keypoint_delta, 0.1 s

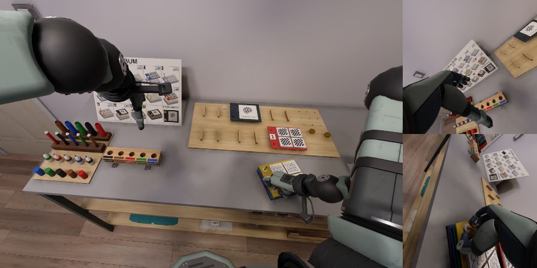R 261 623 252, 8 99 8, -74 1 67, 15, tips 14 20 90, 14 59 91, 5 37 62, -8 33 54. L -149 306 323, 0 100 0, 21 0 -98, 81, tips 13 10 103, 18 -89 104, 3 -89 105, -11 -90 102. Base. Camera 1458, 0 77 63, 100 0 0

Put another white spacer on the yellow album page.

R500500500504500496497500503t500500500i500500500m500501503r500501500 L500500500 B500500500
